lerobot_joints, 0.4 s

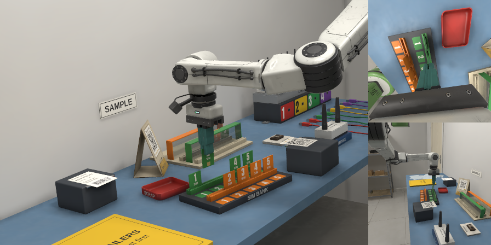R joints -101 64 87 85 -64 -91 104, 626 400 123, 0 0 -100, 100 4 0, 2. Torso joints 519. Base. Camera -553 1435 607, 75 -61 -25, -65 -76 -8
{"j1.pos": -101.1, "j2.pos": 64.1, "j3.pos": 86.9, "j4.pos": 85.5, "j5.pos": -63.8, "j6.pos": -90.9, "j7.pos": 104.3, "grip.pos": 2, "t1.pos": 519.0, "forward.pos": 0.0, "left.pos": 0.0, "turn_left.pos": 0.0}

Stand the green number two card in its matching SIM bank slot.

{"j1.pos": -101.5, "j2.pos": 61.7, "j3.pos": 88.3, "j4.pos": 82.8, "j5.pos": -61.7, "j6.pos": -88.1, "j7.pos": 106.4, "grip.pos": 0, "t1.pos": 519.1, "forward.pos": 0.2, "left.pos": -0.1, "turn_left.pos": 0.0}
